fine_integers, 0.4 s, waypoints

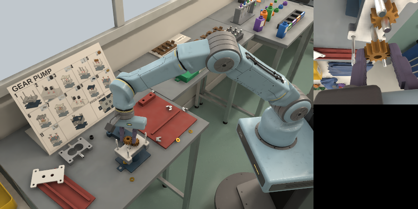R 682 40 127, 10 32 -94, -95 31 0, 32. Base. Camera 641 688 884, -9 -73 -68, -99 12 0
68180,4005,12742,-16733,23045,2953,3206,0,0,0

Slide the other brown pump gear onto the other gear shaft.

68204,4004,11629,-16744,23045,2947,13,-10,-4,0
